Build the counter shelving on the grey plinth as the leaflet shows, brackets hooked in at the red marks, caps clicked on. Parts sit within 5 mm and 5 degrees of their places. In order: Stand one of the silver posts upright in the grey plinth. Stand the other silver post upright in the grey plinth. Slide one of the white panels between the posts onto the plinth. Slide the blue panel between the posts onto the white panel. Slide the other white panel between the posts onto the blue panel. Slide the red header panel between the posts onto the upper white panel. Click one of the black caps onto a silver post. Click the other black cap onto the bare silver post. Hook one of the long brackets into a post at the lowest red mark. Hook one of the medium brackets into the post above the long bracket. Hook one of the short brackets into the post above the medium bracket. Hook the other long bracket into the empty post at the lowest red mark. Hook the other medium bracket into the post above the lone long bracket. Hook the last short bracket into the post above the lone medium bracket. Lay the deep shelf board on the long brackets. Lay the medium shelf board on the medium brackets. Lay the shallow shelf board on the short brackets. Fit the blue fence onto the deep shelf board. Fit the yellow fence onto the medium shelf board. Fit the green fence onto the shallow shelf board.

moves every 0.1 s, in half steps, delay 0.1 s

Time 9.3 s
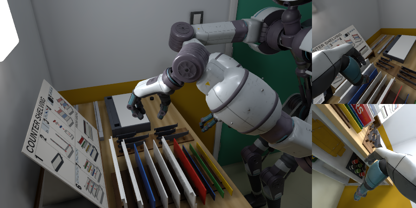C529 R572677495491591540401498483119t521486652i530630654m506630654e529577547 L488605419499598520598505479042t521473653i530411655m506411654e606612377

R539592532500504494500e507578493 L428500581492494497500
R536596526501504496500 L429498580493494498500
R534600517501504496500e514598503 L429502580496494499500
R528600509e518594502 L429500580496494499500
R525604506500502497500e523582492 L432502577496496499500
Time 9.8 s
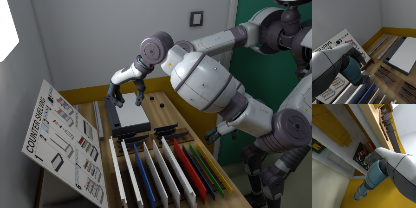C529 R582703501496591542401502487119t521486652i530630654m506630654e532602545 L468605441503599514599500484042t521473653i530411655m506411654e585607394

R524604502500502497500e526574486 L437502573496496499500
R525602500501502499500e528576486 L450502557497496500500
R528600500501502499500e535598508 L464502540499496501500
R531600503503502500500e542604515 L481502518499498501500
R534602506506502500500e549610522 L494502506
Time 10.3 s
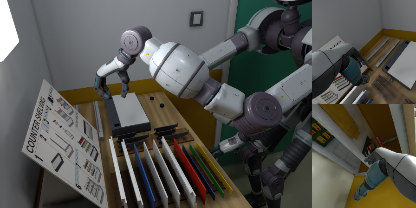C529 R589732502499589545401504489119t521486652i530630654m506630654e541626544 L456606454504599512599497486042t521473653i530411655m506411654e574602406

R537600506507500502500e559610526
R539600509508500503500e570616535 L501502499
R539598512508502506500e577608531
R544598516510502504500e582602524
R544596513511502506500e589596523
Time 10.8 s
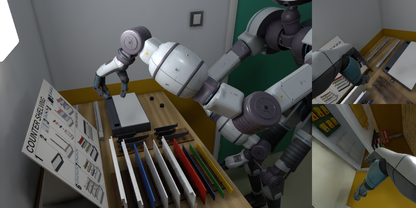C529 R600759506498585553400503491119t521486652i530630654m506630654e561656551 L456605454503599512599498486042t521473653i530411655m506411654e574602406

R546596513511502506500e601596527
R548596515511500506500e604586519
R546596516511500506500e612580514
R545596515513502507500e617572509
R546596516514502506500e622562499
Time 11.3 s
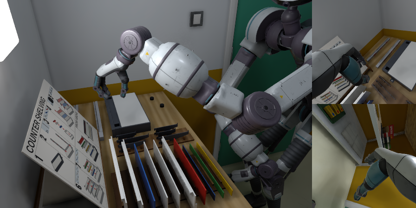C529 R612786510495576565400499493119t521486652i530630654m506630654e591679555 L456605454503599512599498486042t521473653i530411655m506411654e574602406

R541582513510500504500e601544489
R521544507e552520491
R504512501499498501500
hold
hold
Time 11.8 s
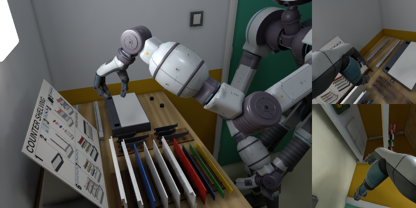C529 R618797513493573568400497493119t521486652i530630654m506630654e605685553 L456605454503599512599498486042t521473653i530411655m506411654e574602406

R499500499
hold
B507500496
B520499490
B535499482
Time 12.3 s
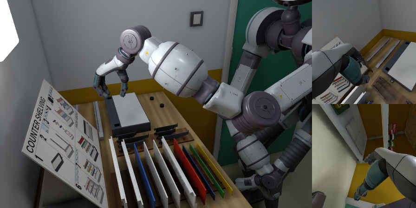C529 R615796512493573568400496494119t521486652i530630654m506630654e601685554 L453604457503599512599499485042t521473653i530411655m506411654e569602407

B547498476
B555497473
B556497473
B550498475
B540499479
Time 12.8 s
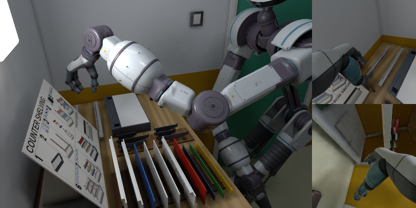C529 R585797513501573568400497504119t521486652i530630654m506630654e577685556 L417606474505599511597498475042t521473653i530411655m506411654e531602413

B526499486
B510500495
hold
hold
hold
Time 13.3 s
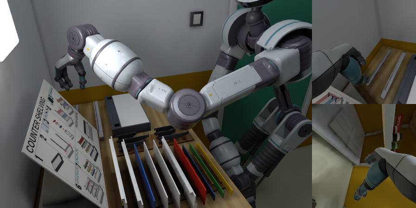C529 R579796514502573568400497506119t521486652i530630654m506630654e571685557 L411605478505599511596498473042t521473653i530411655m506411654e522602415

hold
hold
hold
hold
hold
